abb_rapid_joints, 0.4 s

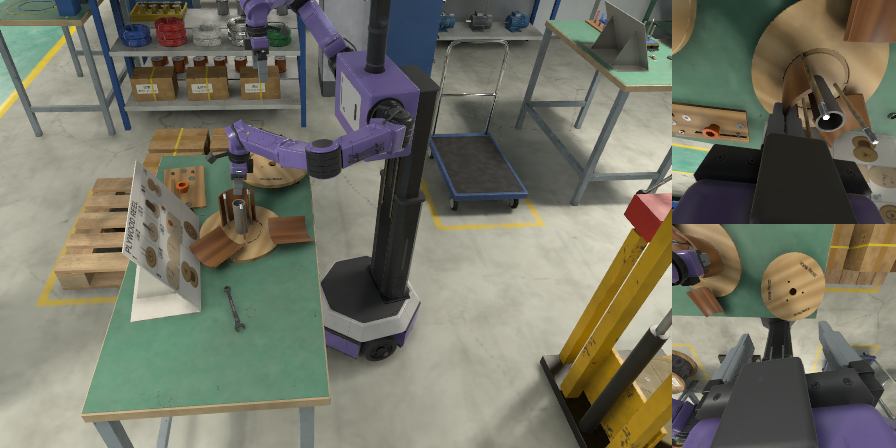R joints 150 37 64 103 98 117 -162, 402 -135 1297, 0 0 -100, 0 -100 0, 94. L joints 95 31 78 93 -65 -90 -98, 541 91 998, 11 -2 -99, 13 99 0, 7. Torso joints 831. Base. Camera 656 1408 1981, -25 -71 -66, -95 30 3
T_ROB_R: MoveAbsJ [150.2,37.4,63.8,103.3,97.9,116.9,-162.3], vmax, fine, tool0;
T_ROB_R: g_MoveTo 94.0;
T_ROB_L: MoveAbsJ [94.8,30.8,77.6,92.9,-65.1,-90.3,-98.3], vmax, fine, tool0;
T_ROB_L: g_MoveTo 6.6;
Set_torso [831.4];
Set_base [0.0,0.0,0.0];

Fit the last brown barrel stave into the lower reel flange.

T_ROB_L: MoveAbsJ [94.3,30.7,77.2,92.8,-65.8,-89.5,-98.6], vmax, fine, tool0;
T_ROB_L: g_MoveTo 6.0;
Set_base [-0.1,0.0,0.0];
